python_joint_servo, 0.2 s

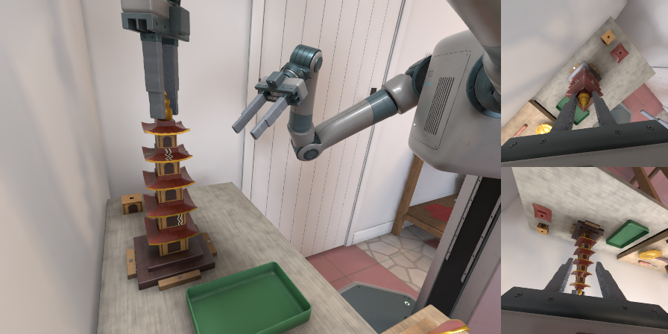R joints 50 -1 -40 122 39 -101 17, 556 149 267, 42 64 -64, -84 54 0, 56. L joints -63 138 72 83 109 -93 -136, 665 317 323, 0 0 -100, 9 -100 0, 39. Torso joints 621. Base. Camera 403 718 396, 22 -91 -35, -96 -26 6
right.servo_j([0.868, -0.020, -0.700, 2.134, 0.685, -1.771, 0.294])
right.gripper.move(0.056)
left.servo_j([-1.106, 2.414, 1.253, 1.454, 1.905, -1.615, -2.369])
left.gripper.move(0.039)
torso.move(0.621)
base.move(0.000, 0.000, 0.000)

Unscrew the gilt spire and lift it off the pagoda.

left.servo_j([-1.120, 2.410, 1.277, 1.452, 1.892, -1.627, -2.785])
